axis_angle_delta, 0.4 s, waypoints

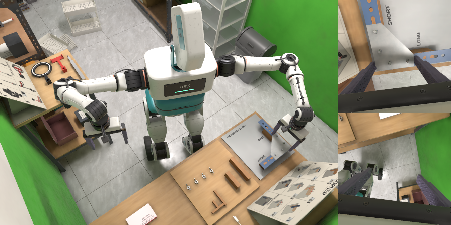R 349 -380 296, 0 0 -100, 0 -100 0, 128. L 407 483 69, 0 0 -100, -92 -39 0, 109. Base. Camera 880 -246 1312, -52 12 -84, 22 98 1

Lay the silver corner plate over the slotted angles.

right position: 0.0 0.0 0.0
left position: 0.0 0.0 0.3; rotation: 0.22 -0.97 0.02 0.2; gripper: 12.2
